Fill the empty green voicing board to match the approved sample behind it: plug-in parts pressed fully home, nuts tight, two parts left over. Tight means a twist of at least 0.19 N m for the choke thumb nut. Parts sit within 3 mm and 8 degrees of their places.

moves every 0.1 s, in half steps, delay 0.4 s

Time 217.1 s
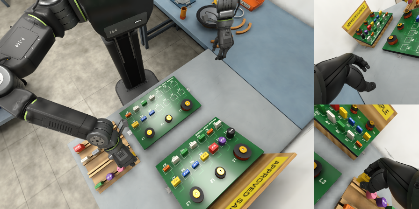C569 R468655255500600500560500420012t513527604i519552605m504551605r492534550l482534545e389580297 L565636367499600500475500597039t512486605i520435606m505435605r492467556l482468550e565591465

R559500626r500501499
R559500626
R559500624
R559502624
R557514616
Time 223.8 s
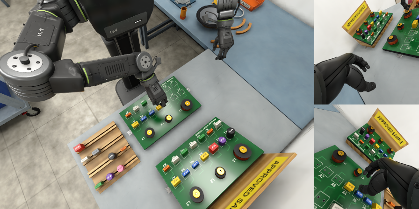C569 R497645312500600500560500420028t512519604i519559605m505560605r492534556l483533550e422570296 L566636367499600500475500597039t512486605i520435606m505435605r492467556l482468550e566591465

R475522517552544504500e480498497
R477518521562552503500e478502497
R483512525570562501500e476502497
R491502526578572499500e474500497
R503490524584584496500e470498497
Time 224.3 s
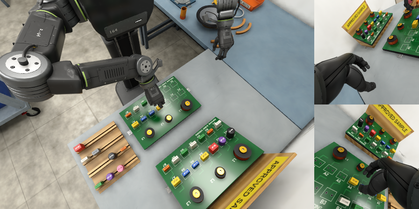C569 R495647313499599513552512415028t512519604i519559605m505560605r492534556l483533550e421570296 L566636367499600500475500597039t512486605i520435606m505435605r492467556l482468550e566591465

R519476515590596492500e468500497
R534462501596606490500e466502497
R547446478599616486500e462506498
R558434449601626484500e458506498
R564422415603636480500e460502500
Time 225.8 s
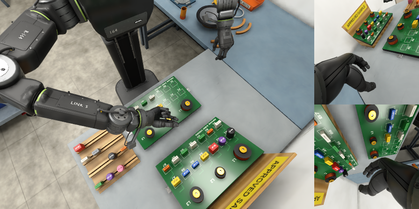C569 R511622275596501473516580559028t512519604i519559605m505560605r492534556l483533550e401570295 L566636367499600500475500597039t512486605i520435606m505435605r492467556l482468550e565591465

R316546374601636464500e460512508
R320552408598628462500e460512510
R333554441594616462500
R350550466588606460500
R369544486582596460500e470506509
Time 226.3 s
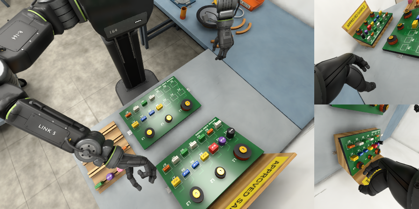C569 R482624229532535412588524541028t512519604i519559605m505560605r492534556l483533550e393571297 L565636367499600500475500597039t512486605i520435606m505435605r492467556l482468550e565591465

R390538501576586463500e478502507
R410530510569576465500e482500507
R431524517559564467500e484504505
R447516518551554470500e486504505
R459510518541544474500e486504505
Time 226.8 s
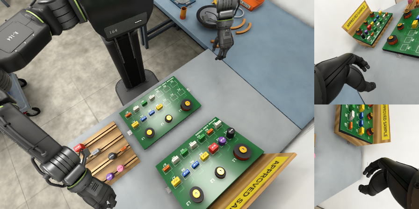C569 R449636217487583446595494468028t512519604i519559605m505560605r492534556l483533550e385573299 L565636367499600500475500597039t512486605i520435606m505435605r492467556l482468550e565591465

R471506515533534481500e494502502
R479504513523524485500e494502502
R486502509516514491500
hold
hold
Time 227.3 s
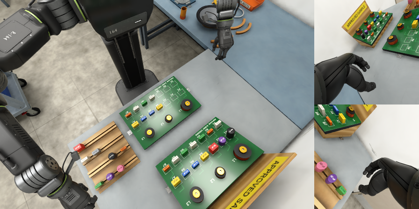C569 R435642221494599489570496429028t512519604i519559605m505560605r492534556l483533550e381574300 L565636367499600500475500597039t512486605i520435606m505435605r492467556l482468550e565591465

hold
hold
R500512502m500501500
R500528502t501507499i500497500m500498500r500500499l500500499e502526496
R500550502t500501500i500499500m500499500l500499500e502546494
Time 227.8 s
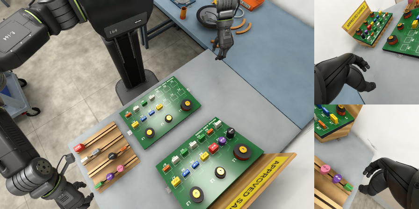C569 R432642223500600500562500421028t512519604i519559605m505560605r492534556l483533550e380574300 L565636367499600500475500597039t512486605i520435606m505435605r492467556l482468550e566591465

R498566502t501507499i500497500m500497500
R498574502t501515496i499492498m500493498r500500498l500500498
R498572502t500502500i500499500m500499500r499500500l500501500
R498560502t499494501i501503500m500502501r500500501l500500501
R498546504
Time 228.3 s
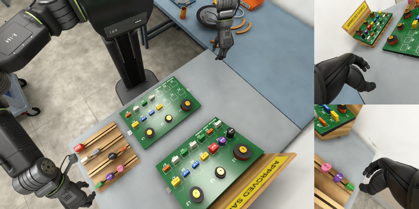C569 R432647223499600500562501421023t513522604i519558605m505559605r492534555l482533550e381577300 L565636367499600500475500597039t512486605i520435606m505435605r492467556l482468550e566591465

R498528502m500502501r500500501
hold
hold
hold
hold
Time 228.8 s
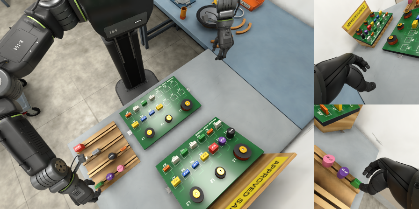C569 R432660223499600501562501421024t512522604i520558605m505558605r492534556l482533550e382585299 L565636367499600500475500597039t512486605i520435606m505435605r492467556l482468550e565591465

R498512504
R498526504
R498540504
R500542502t500502500i500498500m500497500
R500538504t500504500i500496500m500495500
R500526502m500495500
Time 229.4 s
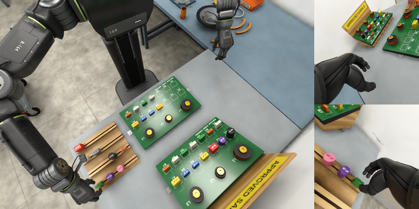C569 R432661223500600500562500421025t512520604i520558605m505558605r492534556l482533551e383586299 L565636367499600500475500597039t512486605i520435606m505435605r492467556l482468550e565591465

R498514502t500504501i500496501m500495500
Ri500496501m500495500
Rt500503500i500496500m500495500
Rt500506500i500493500m500495500
Rt500506500i500493500m500494500
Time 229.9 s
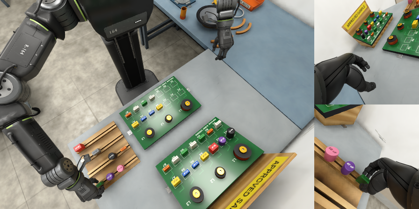C569 R432669223500600500562501421019t512523604i520555605m505554605r492534556l482533551e385591298 L565636367499600500475500597039t512486605i520435606m505435605r492467556l482468550e566591465

Rt500501500m500499500
Rt501505498i499497498m500497498l500500499
R498498504t501512495i498495497m499494496r500500498l500500498
R498486502t502519493i498493496m499492496l501500498
R500470502t502519493i498492497r500500497l501500498
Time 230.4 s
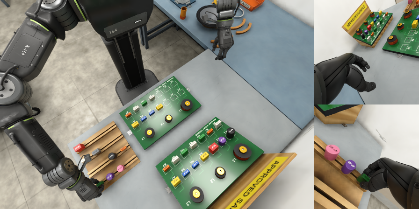C569 R432670223500600500562500421009t512527605i521549606m505549606r492534556l482533551e385591298 L565636367499600500475500597039t512486605i520435606m505435605r492467556l482468550e565591465

R500446504t502517494m500492496l501500498e490464500
R505426512r500500498
R520416535r500500498l500500498e466446511
R537418564r500500498l500500498e453454520
R552440594e447472524
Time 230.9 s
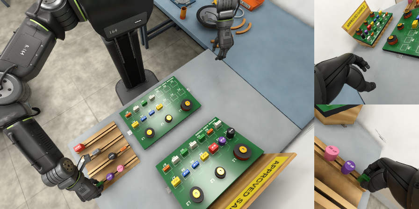C569 R432668223500600500562500421007t512528604i520548605m505548605r492534554l483533549e384590298 L565636367499600500475500597039t512486605i520435606m505435605r492467556l482468550e565591465

R565462613r500500498l500501498e455488522
R573482625e473496513
R578492629500502498500
R578496631r500501498l500501499
R578498633
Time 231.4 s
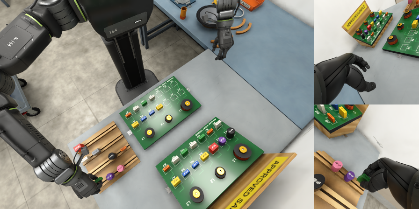C569 R437654231499600500562501421007t512528604i520548605m506548605r492533551l482533546e377581301 L565636367499600500475500597039t512486605i520435606m505435605r492467556l482468550e565591465

R576498633
R578498633e529500485
R576498633
R578498633r500501499l500501499
R576498633
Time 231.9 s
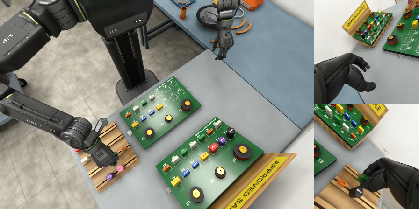C569 R452652255499600500561500421007t512528604i520548605m506548605r492534548l482534544e373581303 L565636367499600500475500597039t512486605i520435606m505435605r492467556l482468550e566590465

R576498631
R576500633e597502470
R576500631e613500471
R574500633e627498477
R576498633e648486486
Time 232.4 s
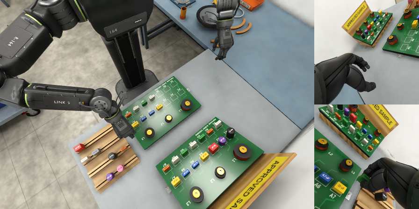C569 R467652281500600500561500420007t512528604i520548605m506548605r492535547l482535543e381582299 L565636367499600500475500597039t512486605i520435606m505435605r492467556l482468550e566591465

R576498633e668466499
R574500629e681448516
R567514621e682446534
R559530608e666462545
R541548576e622500539
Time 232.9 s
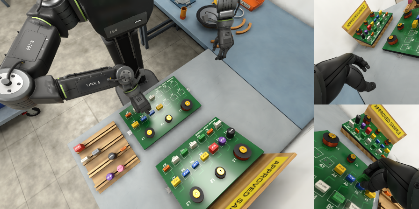C569 R483652307500600500561500420007t512528604i520548605m506548605r492535547l482535543e404583294 L566636367499600500475500597039t512486605i520435606m505435605r492467556l482468550e566591465

R522560547e577528527
R507556522
R500544508
R498526502
R498512502500500500500
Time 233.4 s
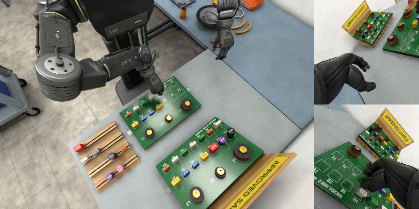C569 R497656329500600500561500421007t512528604i520548605m506548605r492535547l482535543e437575299 L566636367499600500475500597039t512486605i520435606m505435605r492467556l482468550e566591465

hold
hold
hold
hold
R496502500500502500500
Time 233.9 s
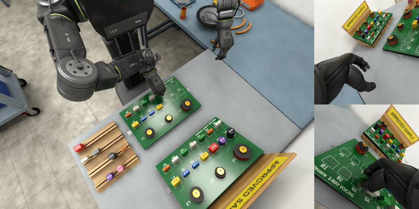C569 R498664332500600500561500421007t512528604i520548605m506548605r492535547l482535543e442581301 L566636367499600500475500597039t512486605i520435606m505435605r492467556l482468550e566591465

R496504500
R496508500
R498508500
R498510500
R498512500
R498514500
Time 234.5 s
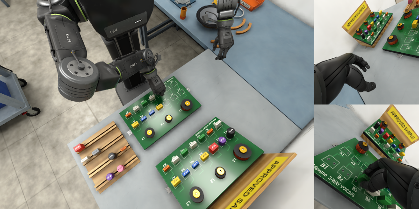C569 R498665332500600500560500420007t512528604i520548605m506548605r492535547l482535543e442581301 L566636367499600500475500597039t512486605i520435606m505435605r492467556l482468550e566591465

R498514500
hold
R496508500
hold
R496504500
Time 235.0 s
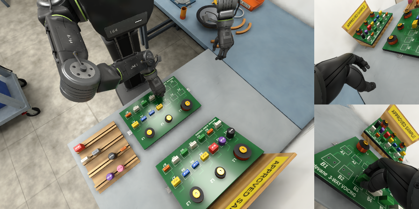C569 R498667332500600500560500420007t512528604i520548605m506548605r492535547l482535543e443583301 L566636367499600500475500597039t512486605i520435606m505435605r492467556l482468550e566591465

hold
hold
R496506500t503523490i498489495m499488494r499501500
R496510500t503526489i498488495m499487494
R496514500
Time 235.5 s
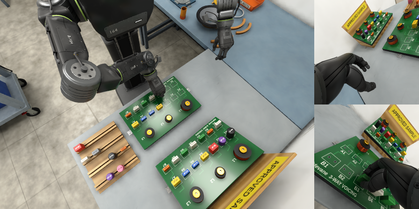C569 R498668332500600500560500420007t512529604i520548605m506548605r492535547l482535543e443584301 L566636367499600500475500597039t512486605i520435606m505435605r492467556l482468550e566591465

R498518500m498487493
R498520500
R498524500t504526488
R496522500
hold
hold
